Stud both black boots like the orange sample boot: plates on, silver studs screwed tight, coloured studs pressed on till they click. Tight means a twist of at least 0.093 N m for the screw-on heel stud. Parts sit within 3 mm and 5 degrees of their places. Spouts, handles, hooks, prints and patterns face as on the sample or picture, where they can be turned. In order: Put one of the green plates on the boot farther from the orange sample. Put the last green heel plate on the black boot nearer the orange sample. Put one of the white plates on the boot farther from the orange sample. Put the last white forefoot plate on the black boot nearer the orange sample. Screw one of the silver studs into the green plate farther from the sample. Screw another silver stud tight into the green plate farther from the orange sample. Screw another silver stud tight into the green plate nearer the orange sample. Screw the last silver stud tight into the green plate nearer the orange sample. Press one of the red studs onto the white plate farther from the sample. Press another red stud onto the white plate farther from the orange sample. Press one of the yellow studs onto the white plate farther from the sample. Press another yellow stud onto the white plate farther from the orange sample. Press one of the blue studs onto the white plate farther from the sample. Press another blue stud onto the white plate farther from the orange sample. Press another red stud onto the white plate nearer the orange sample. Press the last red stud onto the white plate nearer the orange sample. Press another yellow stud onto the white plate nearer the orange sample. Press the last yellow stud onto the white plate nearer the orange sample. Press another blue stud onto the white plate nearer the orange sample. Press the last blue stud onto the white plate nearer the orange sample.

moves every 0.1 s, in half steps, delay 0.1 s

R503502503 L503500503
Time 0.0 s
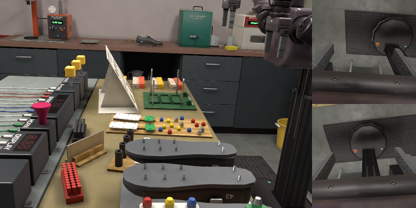C519 R586526622500600500496500600110e618461691 L608541528500600500496500600110e684470525

R503498503 L503498503
R503490503e501486496 L501490502e496486501
R503480503e501474496 L501478502e496474501
R501470502e501466496 L503468503e496464501
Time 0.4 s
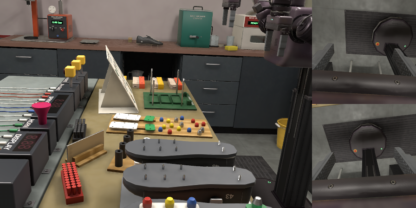C519 R586524622500600500496500600110e618460691 L608539528500600500496500600110e684469525

R503460503e503460495 L503460503e497458503
R503452503e506454491 L501452502e498452508
R503454503e506454491 L501452502e496452507
R503460503e503458495 L503458503e497456503
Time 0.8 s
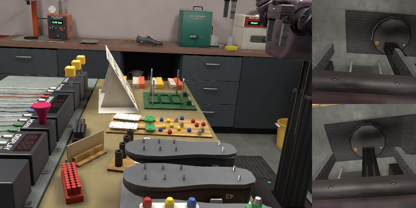C519 R586514622500600500496500600110e619451690 L608529528500600500496500600110e684460526

R501464502e501460496 L503464503e498458501
R501462502e501460496 L503462503e496458501
R501462502e502458494 L501460502e496458501
R503464503e501458496 L501462502e496458501
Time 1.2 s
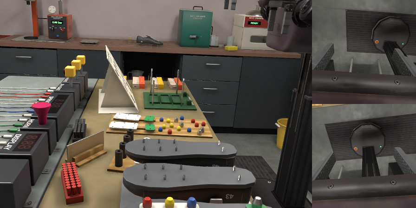C519 R585505622500600500496500600110e619442690 L608520528500600500496500600110e684451526

R503464503e501458496 L503464503e498458501
R503462503e501458496 L503462503e497456503
R503460503e502458494 L503460503e497456503
R503462503e502458494 L503460503e496458501
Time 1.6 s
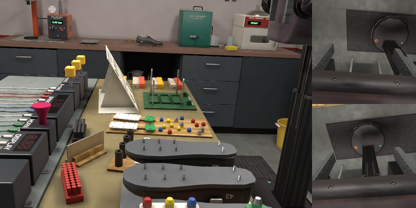C519 R586496622500600500496500600110e619433690 L608511528500600500496500600110e684442526

R503462503e503458495 L503460503e496456501
R503464503e501458496 L501462502e496456501
R503462503e501458496 L503462503e496456501
R503460503e502458494 L503460503e497456503
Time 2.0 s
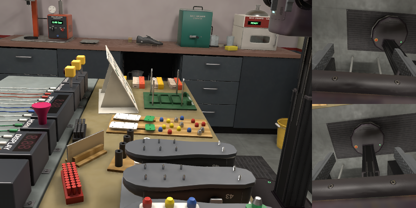C519 R586487622500600500496500600110e619424690 L608502528500600500496500600110e684432526

R503462503e502460494 L503460503e497456503
R503468503e499460498 L503466503e496460499
R503478503e494466500 L503478503e495466495
R503490503e496480499 L501490502e495480497
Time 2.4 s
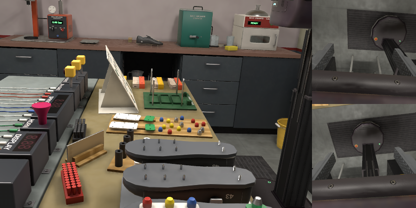C519 R586478622500600500496500600110e619415690 L608494528500600500496500600110e684424526

hold
hold
hold
hold
hold
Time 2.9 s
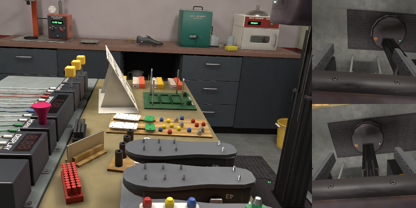C519 R585478622500600500496500600110e618412691 L608493528500600500496500600110e684421525

B501503497
B501509491
B502516485
B504523479
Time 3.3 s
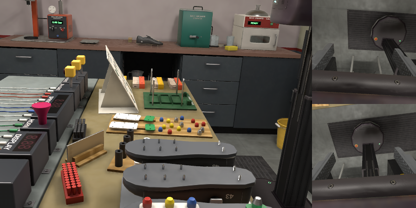C519 R586478622500600500498500600110e618412690 L607493528500600500498500600110e683421523

B505529474
B506534468
B507538464
B508542460
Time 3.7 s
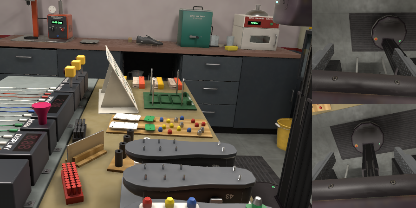C519 R583478617500600500506500600110e621412682 L597493521500600500506500600110e672421511

L503500503 B509546456
B510549453
B510552451
B510553450
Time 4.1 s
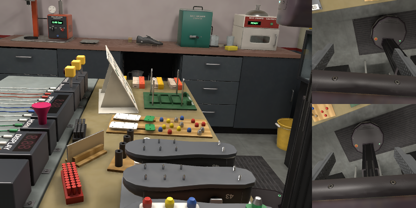C519 R578478609500600500519500598110e625412669 L579493513500600500519500598110e652421493

B511554449
B511554449
B511553449
B510551451
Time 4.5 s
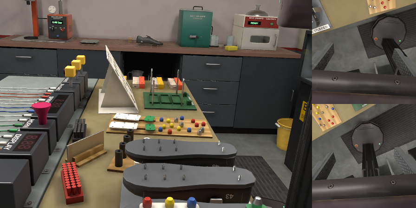C519 R571478601500600500534500594110e627412653 L557493505500600500534500594110e626421475

B509549453
B509546457
B508542460
B507538464
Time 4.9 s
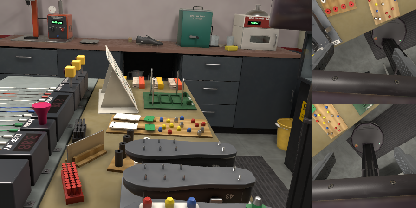C519 R561478594501600501548499588110e628412640 L533494502501600500548499588110e601421462

B506532469
B505526475
B504520481
B503515485
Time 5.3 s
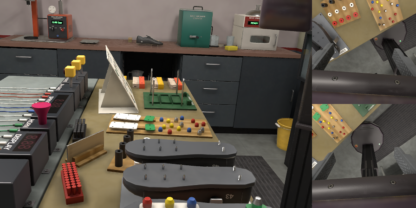C519 R559477592499600500556500583110e630412632 L522493502500600500556500583110e584422454

B502510491
hold
hold
hold
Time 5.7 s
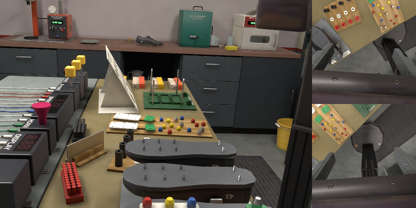C519 R555478591500600500559500581110e628412628 L515494503501600500559500581110e577422453

hold
R508502500
hold
hold
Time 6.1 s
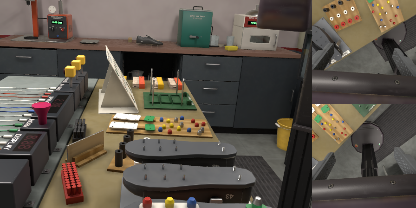C519 R558477591500600500559500581110e628412628 L517493503500600500559500581110e578422453

hold
hold
hold
R510502501 L512512495499496502460
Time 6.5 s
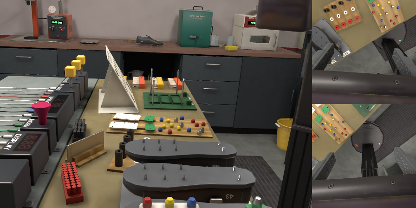C519 R556478591500600500559500581110e628412628 L516494503501600500559500581110e578422453

L512526487499492502460
L514538479500490500460e488506497
L515550473500488500462e491510494
L519566468500486500500e488522482
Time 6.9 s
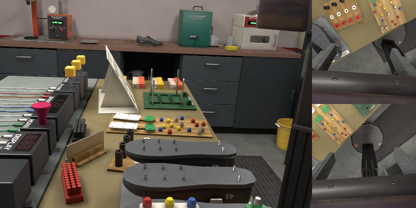C519 R557477591500600500559500581110e628412628 L518499500500600500554500584093e579424451

L522580464500486500500e483528479
L523590467500488500500e478528482
L520596472499488502500e468524487
L513600481499486502500
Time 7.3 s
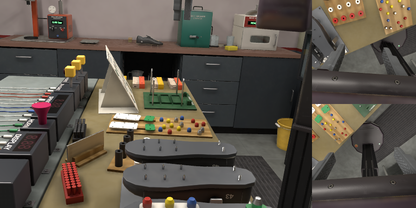C519 R556477591500600500559500581110e628412628 L521516492500600500545500589069e581431445

L507602487500486500500
L502604499500488500500
L496604507499488502500
L491600518499486502500
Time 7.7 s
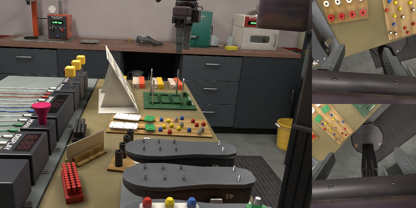C519 R557477591500600500559500581110e628412628 L522539490500600500536500593069e573436443

L486596529499486502500
L482594539499486502500
L480590546500488500500
L476586552500488500500
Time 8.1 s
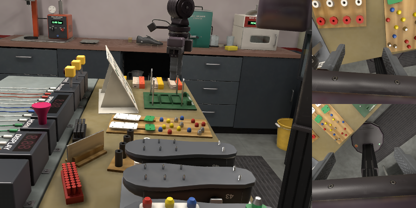C519 R556477591500600500559500581110e628412628 L518561495500600500525500597069e554451443

L474584553499486502500
L473582555499486502500
L472580559499488502500
L474580559499488502500
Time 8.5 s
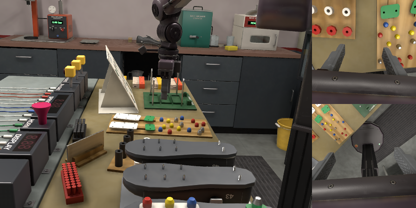C519 R556477591500600500559500581110e628412628 L511581507500600500515500599069e541478447

L474578559499486502500
L476572554500486500500
L480564546502488501500
L484554537501488502500
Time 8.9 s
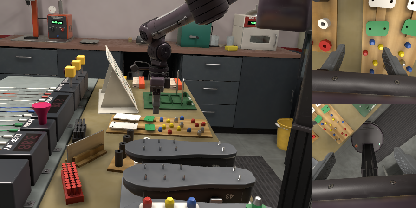C519 R556477591500600500559500581110e628412628 L504598520501600499505501600069e537501458

L489542528499488502500
L493526517499490502500
L497514510499492502500
L501506504
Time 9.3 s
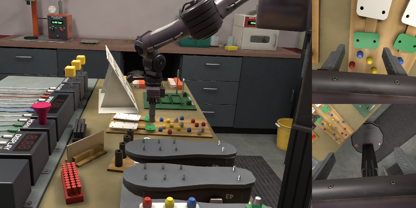C519 R556477591500600500559500581110e628412628 L501608526500600500496500600069e536510466

L504502501
hold
hold
hold
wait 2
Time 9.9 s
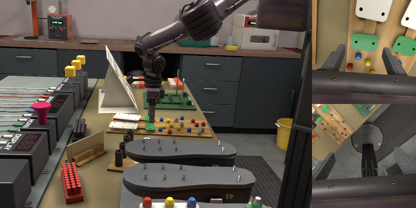C519 R556477591500600500559500581110e628412628 L501609527500600499494501600069e536511466

L506500500
hold
hold
hold
L500510500
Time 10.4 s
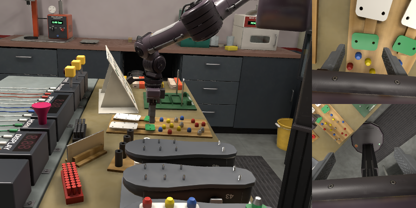C519 R556477591500600500559500581110e628412628 L501609526500600499494501600069e536511466

L499522502
L499532502
L502536501
L504528501502500501500
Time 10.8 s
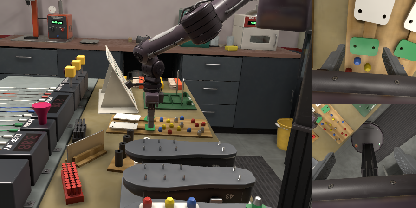C519 R556477591500600500559500581110e628412628 L500614527500600499494501600069e536513468

L504516499
L504508499
hold
hold
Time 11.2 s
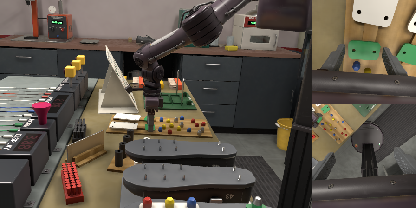C519 R556477591500600500559500581110e628412628 L500618527500600500494500600069e537515469

hold
L502500501500500500483
hold
L504498499
hold
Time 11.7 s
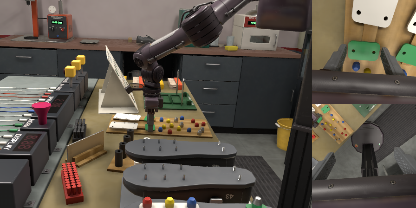C519 R556477591500600500559500581110e628412628 L500618527500600500494500600058e537515469

L504500499
hold
L505496495500500500494
L509486490
L514476479
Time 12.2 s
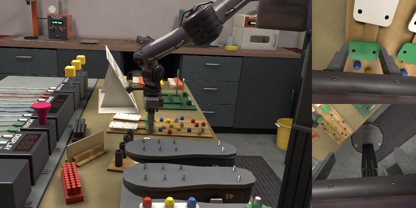C519 R556477591500600500559500581110e628412628 L500617526500600500494500600057e537514468

L518470463
L526466449
L533462436
L536458425
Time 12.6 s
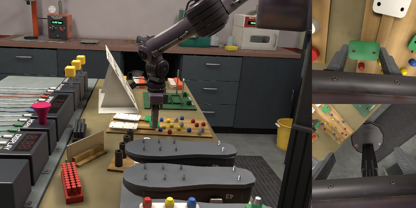C519 R556477591500600500559500581110e628412628 L505610517500600500494500600057e538507460

L540456419
L540458418
L540460418
L541460416
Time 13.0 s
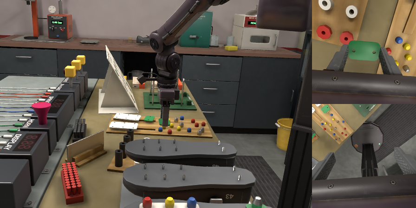C519 R557477591500600500559500581110e628412628 L513601499500600500494500600057e541486448

L541460416
L541460416e516408500
L543462416
L541462416
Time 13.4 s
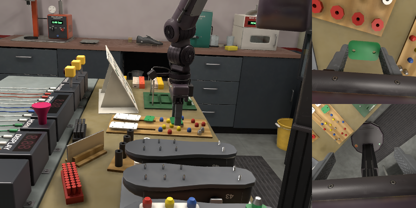C519 R556478591500600500559500581110e628412628 L522591481500600500494500600057e544460447

L543464414
L543464414
L543464414
L540466418
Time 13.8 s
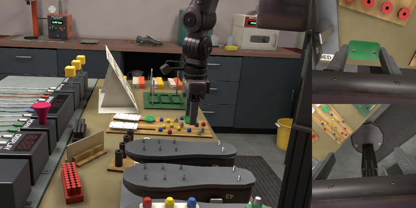C519 R556477591500600500559500581110e628412628 L531583462500600500494500600057e550441450

L538472427
L533478438
L528482449
L520486464
